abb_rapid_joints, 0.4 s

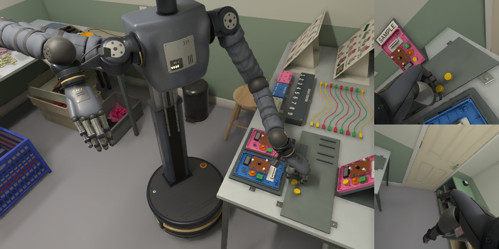R joints 53 124 -32 139 104 -58 31, 330 -370 1266, 0 0 -100, 100 0 0, 96, tips 15 -12 123, 21 106 124, 4 106 125, -13 107 122, -28 104 102. L joints 21 22 -37 84 -4 -73 68, 566 234 826, 0 0 -100, -84 -54 0, 9, tips 15 -30 125, 15 -65 126, 6 -44 74, -10 -40 66, -22 -39 60. Torso joints 826. Base. Camera 900 -399 1740, -65 33 -68, 51 86 -7
T_ROB_R: MoveAbsJ [52.9,124.1,-32.0,139.3,104.3,-57.9,30.8], vmax, fine, tool0;
T_ROB_R: g_MoveTo 96.0;
T_ROB_R: Set_thumb [14.9,-12.0,123.1];
T_ROB_R: Set_index [21.1,105.7,124.2];
T_ROB_R: Set_middle [4.0,106.3,125.3];
T_ROB_R: Set_ring [-12.5,106.7,121.6];
T_ROB_R: Set_little [-28.2,104.4,102.2];
T_ROB_L: MoveAbsJ [21.4,22.4,-36.8,83.6,-3.6,-73.2,68.4], vmax, fine, tool0;
T_ROB_L: g_MoveTo 8.8;
T_ROB_L: Set_thumb [15.0,-30.3,124.8];
T_ROB_L: Set_index [14.9,-64.7,125.7];
T_ROB_L: Set_middle [6.2,-43.6,74.0];
T_ROB_L: Set_ring [-9.9,-40.2,65.8];
T_ROB_L: Set_little [-21.5,-39.1,59.5];
Set_torso [825.9];
Set_base [0.0,0.0,0.0];

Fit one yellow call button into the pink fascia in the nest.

T_ROB_L: MoveAbsJ [21.5,22.6,-36.6,84.6,-3.4,-74.2,68.0], vmax, fine, tool0;
T_ROB_L: g_MoveTo 0.0;
T_ROB_L: Set_thumb [15.0,-35.3,123.9];
T_ROB_L: Set_index [15.9,-59.7,124.7];
T_ROB_L: Set_middle [6.3,-43.8,69.4];
T_ROB_L: Set_ring [-9.8,-41.2,62.2];
T_ROB_L: Set_little [-21.4,-39.1,56.2];
